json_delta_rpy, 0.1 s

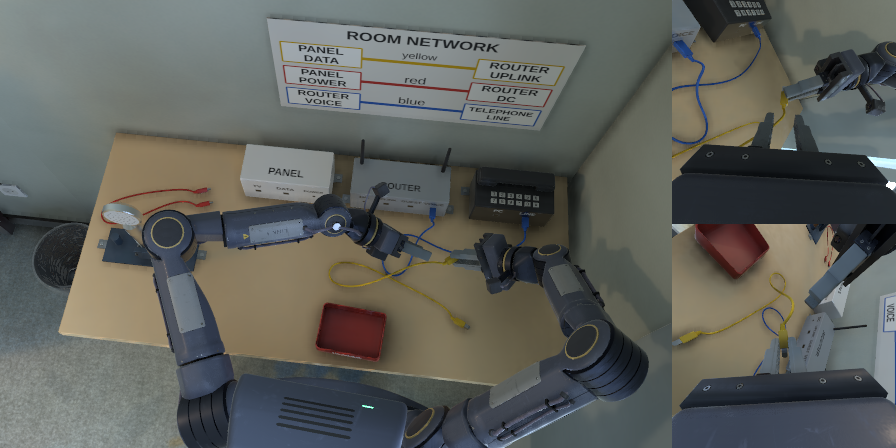R 460 -226 179, 23 71 -67, 58 45 68, 12. L 454 -142 207, -5 -85 -52, -53 -42 74, 29. Base. Camera -26 -39 1471, 38 6 -92, 13 -99 -1

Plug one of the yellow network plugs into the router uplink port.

{"right": {"grip": 0.00}, "left": {"position": {"x": -0.3, "y": -12.2, "z": -7.2}}}
